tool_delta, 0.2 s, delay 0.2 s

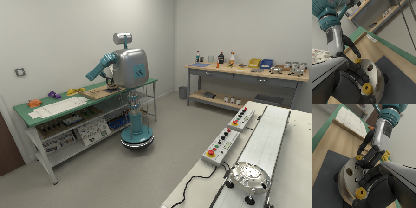R -595 636 2247, 0 100 1, -96 1 -29, 32, tips 15 23 124, 24 70 125, 6 70 125. L -670 636 2165, -1 100 -2, -61 -2 -79, 32, tips 15 -23 124, 24 -71 125, 7 -70 125. Base. Camera 739, -2 41 91, 100 4 0

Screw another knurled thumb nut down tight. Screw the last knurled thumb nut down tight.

R499500500499500400491t500505500i500495500m500494500 L500499499502501400493t500496500i500504500m500504500 B500500500
